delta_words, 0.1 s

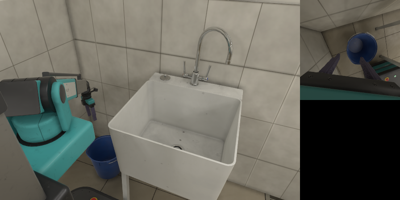R -441 992 1217, 8 99 -9, 66 -12 -74, 82. Camera 1483, 0 57 82, 100 0 0

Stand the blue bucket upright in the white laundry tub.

R down 23
